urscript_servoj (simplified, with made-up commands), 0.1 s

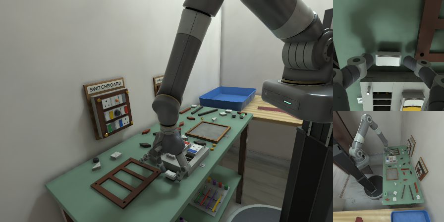R joints -21 49 -15 113 23 23 16, 548 59 855, 3 -3 -100, 79 -62 4, 51, tips 0 -38 176, 30 125 156, 0 36 178, -30 124 157. Torso joints 871. Base. Camera 532 602 1291, 2 -94 -33, -100 0 -8
servoj([-0.3666, 0.8550, -0.2663, 1.9639, 0.3979, 0.4097, 0.2791])
rq_move(169)
set_thumb([0.000, -0.038, 0.176])
set_index([0.030, 0.125, 0.156])
set_middle([0.000, 0.036, 0.178])
set_ring([-0.030, 0.124, 0.157])
set_torso([0.871])
set_base([0.000, 0.000, 0.0000])

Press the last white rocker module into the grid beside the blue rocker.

servoj([-0.3644, 0.8555, -0.2642, 1.9647, 0.3999, 0.4053, 0.2786])
set_index([0.030, 0.125, 0.157])
set_ring([-0.030, 0.125, 0.157])
